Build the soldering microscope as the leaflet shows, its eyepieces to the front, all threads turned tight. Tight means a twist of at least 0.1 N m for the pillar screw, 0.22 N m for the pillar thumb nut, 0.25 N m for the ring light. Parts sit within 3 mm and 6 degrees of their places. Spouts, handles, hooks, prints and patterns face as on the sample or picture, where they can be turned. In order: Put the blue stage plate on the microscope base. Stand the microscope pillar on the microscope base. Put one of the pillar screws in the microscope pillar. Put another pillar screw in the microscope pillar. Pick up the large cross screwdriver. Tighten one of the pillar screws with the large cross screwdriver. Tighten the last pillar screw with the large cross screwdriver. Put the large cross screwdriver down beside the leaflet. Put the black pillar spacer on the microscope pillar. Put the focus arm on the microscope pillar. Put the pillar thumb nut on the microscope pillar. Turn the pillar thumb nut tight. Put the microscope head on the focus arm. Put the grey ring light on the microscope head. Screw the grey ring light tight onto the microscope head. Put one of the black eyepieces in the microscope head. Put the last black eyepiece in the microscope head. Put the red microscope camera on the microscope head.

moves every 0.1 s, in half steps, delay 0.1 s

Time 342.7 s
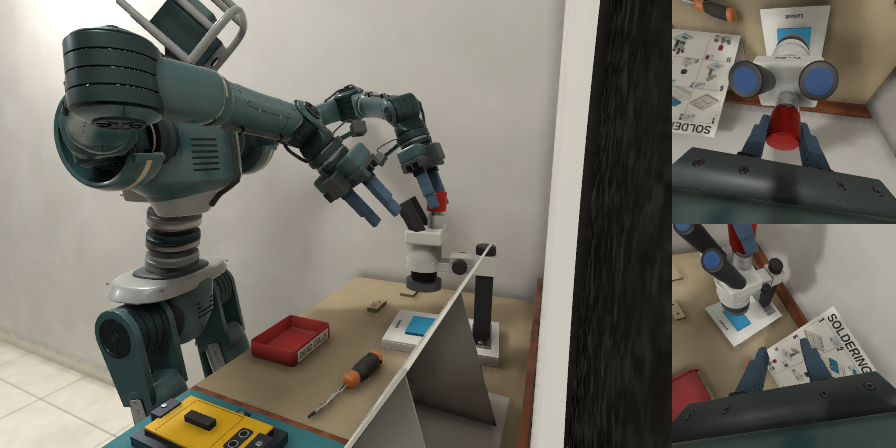C511 R520534422568574506556454431045e443485355 L551533457533591475560500580038e508473541

L500510500
hold
hold
hold
L500504500500500502514
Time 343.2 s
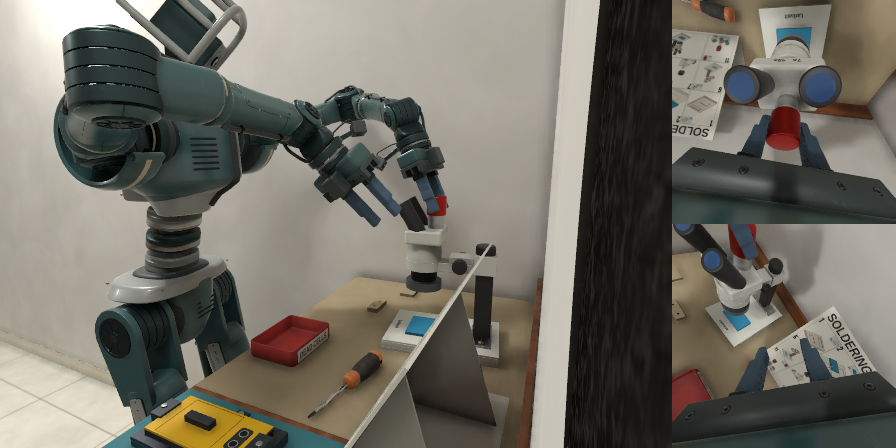C511 R520534422568573506556454431045e443485355 L551535457534591475560500580038e509473541

hold
hold
hold
hold
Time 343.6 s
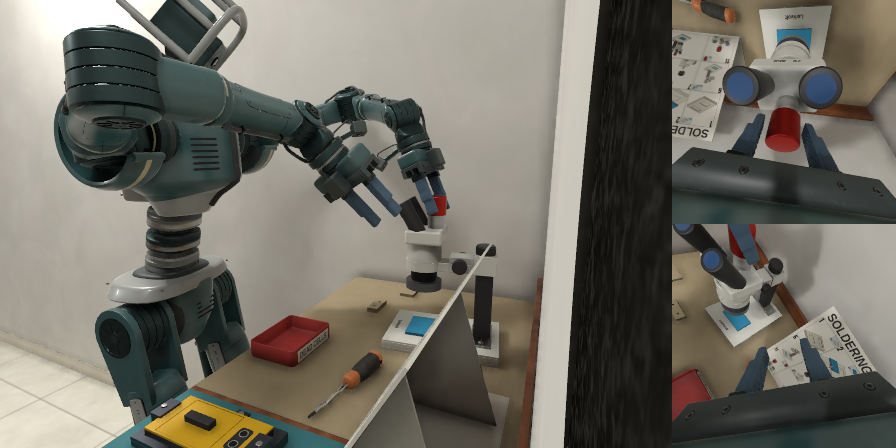C511 R520534422567574506556454431045e443485355 L551535457533591474560501580052e509474541

hold
L493476507
L484452514500500500540
L477438517500500498540
L476438517500500500540
